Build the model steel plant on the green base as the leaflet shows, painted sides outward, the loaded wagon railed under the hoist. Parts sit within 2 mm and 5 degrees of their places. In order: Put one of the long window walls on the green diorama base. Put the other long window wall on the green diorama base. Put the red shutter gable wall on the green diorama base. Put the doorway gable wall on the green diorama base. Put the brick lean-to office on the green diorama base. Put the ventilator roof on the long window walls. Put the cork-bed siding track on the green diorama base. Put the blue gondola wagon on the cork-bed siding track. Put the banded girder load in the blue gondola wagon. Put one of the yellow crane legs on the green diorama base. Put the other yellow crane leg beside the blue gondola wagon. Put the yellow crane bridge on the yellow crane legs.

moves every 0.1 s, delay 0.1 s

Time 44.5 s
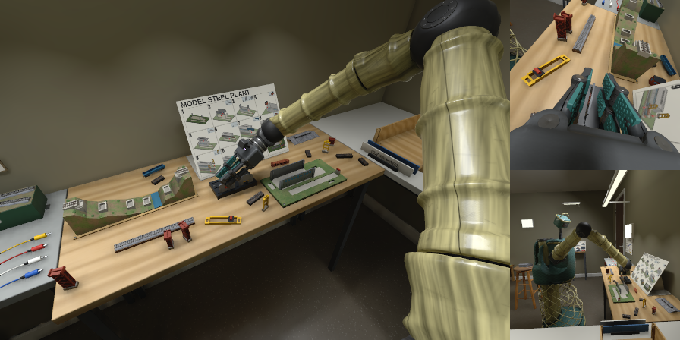C538 R474626402429557458450501587021e583516363 E478538

hold
hold
R499500500
hold
hold
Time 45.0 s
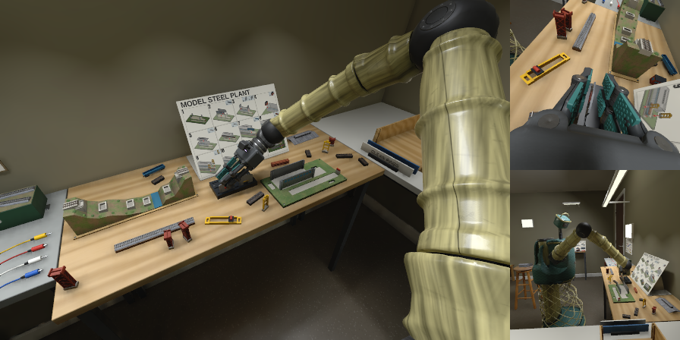C538 R474627402429557459450500587021e583516364 E478538

hold
R500499500500500500479
hold
R500500499
hold
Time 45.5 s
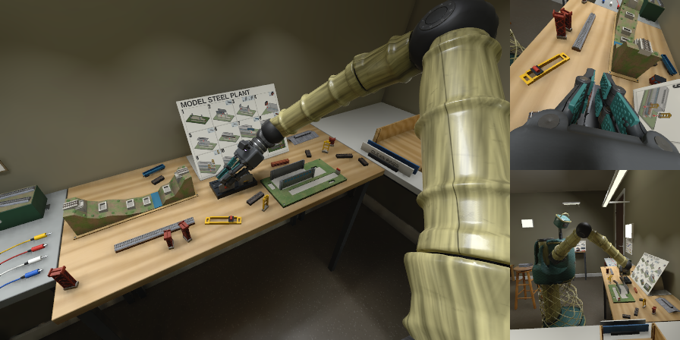C538 R474627402429557459450500587002e583516364 E478538

hold
hold
R500495500
R500487500
R501477500500502500500
